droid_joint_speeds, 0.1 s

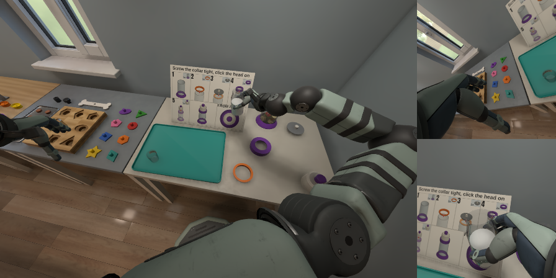R joints 114 82 76 124 48 28 -2, 533 -309 217, 50 52 -69, 76 -65 6, 49, tips 12 8 104, 17 68 105, 3 71 105, -10 68 102. L joints 161 54 47 118 68 -11 -31, 463 279 299, 0 -1 -100, -100 0 0, 81, tips 13 10 103, 18 -89 104, 3 -89 105, -11 -90 102. Torso joints 669. Base. Head -20 54. Camera 122 -26 613, 55 -20 -81, -34 -94 0

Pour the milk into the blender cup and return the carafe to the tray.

[0.21, 0.32, 0.08, -0.45, 0.12, -0.54, -0.64, 0.57, 0.000, 0.000, 0.000, 0.000, 0.000, 0.000, 0.000, 0.000, 0.000, 0.000, 0.000, 0.000, -0.01, 0.00, 0.00, -0.01, 0.00, 0.00, 0.00, 0.00, 0.000, 0.000, 0.000, 0.000, 0.000, 0.000, 0.000, 0.000, 0.000, 0.000, 0.000, 0.000, 0.000, 0.000, 0.000, 0.00, 0.00, 0.00]
